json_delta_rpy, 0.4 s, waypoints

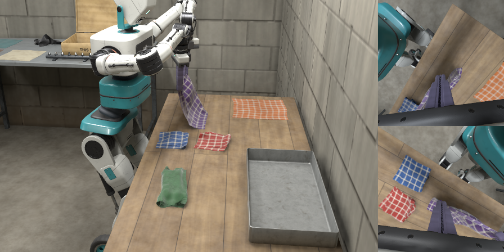R 335 -72 204, -5 7 -100, -54 84 9, 2. L 295 142 205, -2 -9 -100, 62 78 -8, 2. Base. Camera 914 -1910 876, -25 88 -41, 96 28 0

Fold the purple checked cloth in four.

{"right": {"position": {"x": -4.5, "y": -1.1, "z": 56.1}, "rotation": {"roll": 0.6, "pitch": 0.5, "yaw": 1.6}, "grip": 0.04}, "left": {"position": {"x": -4.9, "y": 0.2, "z": 55.3}, "rotation": {"roll": -0.9, "pitch": 0.2, "yaw": -4.0}, "grip": 0.00}}
